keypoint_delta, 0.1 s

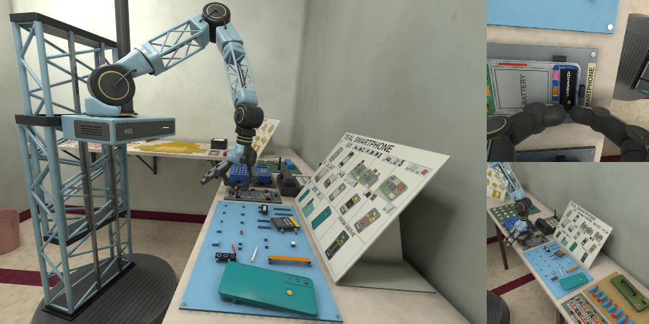R -11 297 836, -12 99 0, -99 -12 3, 4, tips 0 -15 158, 30 124 157, 0 13 160, -30 124 157. Camera 314, 1 22 97, 100 -6 0

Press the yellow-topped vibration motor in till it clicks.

R500505500505501500496500500t500500500i500501499m500500500r500500500
